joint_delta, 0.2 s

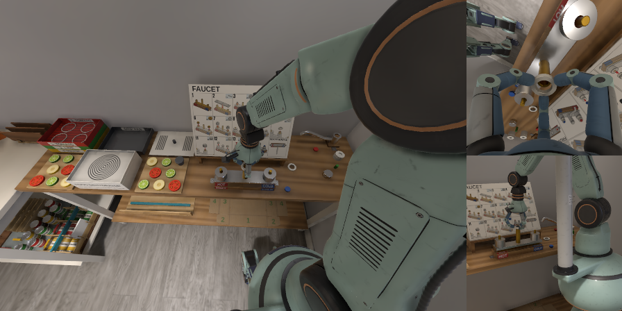R joints -17 12 123 -1 39 24, 359 114 137, -2 1 -100, 99 -10 -2, 34, tips 0 -25 132, 22 13 132, -23 12 132. Torso joints 289. Base. Camera 42 202 689, 56 -7 -82, -12 -99 0

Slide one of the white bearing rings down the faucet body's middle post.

R501509504501487498485t500503499i497498499m503498499 B500500500
